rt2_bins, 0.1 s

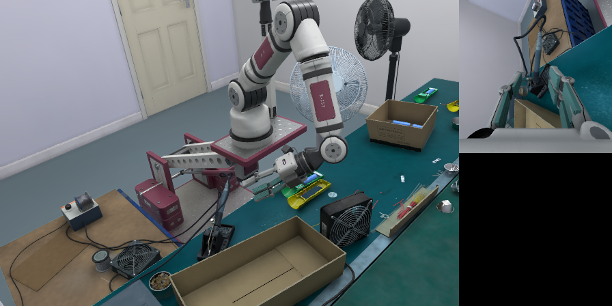R 620 -280 137, -63 -62 -46, 11 52 -85, 50. Camera 1237 -822 754, -68 52 -51, 66 74 -12

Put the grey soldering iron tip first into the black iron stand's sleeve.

1 128 128 128 128 128 128 148
